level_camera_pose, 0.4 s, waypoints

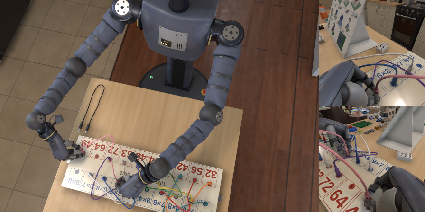R -341 1234 291, 57 82 9, 14 1 -99, 0, tips 15 38 124, 21 57 127, 7 45 62, -10 43 56, -22 42 51. L -176 1231 168, -51 81 29, 50 0 87, 0, tips 15 -36 125, 16 -56 126, 7 -45 63, -10 -43 56, -22 -42 51. Base. Camera 1291, -1 93 37, 100 1 0
R415809323557582509514501401000t500500500i500500500m500500500r500500500l500500500 L456808292449581529550500587000t500500500i500500500m500500500r500500500l500500500 B500500500

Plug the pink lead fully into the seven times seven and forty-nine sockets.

R415808323558581508514500401000t500499500i500502500l501500501 Lt501499498i500499498m500502507r500503506l501502505 B500500499
